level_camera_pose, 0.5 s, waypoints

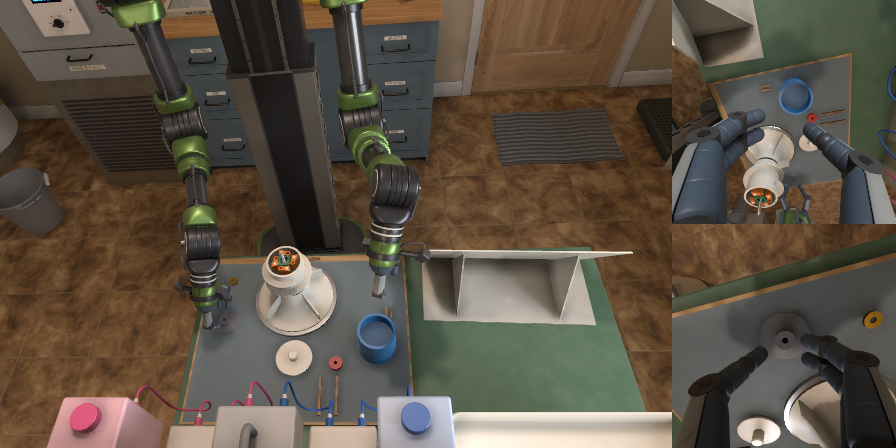R -400 1119 571, 0 100 0, 17 0 98, 36, tips 0 -27 146, 12 26 147, -12 26 146. L 21 899 520, 0 100 0, -31 0 -95, 42, tips 0 30 145, 12 -29 147, -12 -29 147. Base. Camera 1983, -7 80 60, 100 9 0
R400780393500600500517500598036t500500500i500500500m500500500 L505725380500600500469500405042t500500500i500500500m500500500 B500500500

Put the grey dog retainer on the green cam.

R400788393500600500517500598036t500501500 L505725380501600500469500405041 B500499500
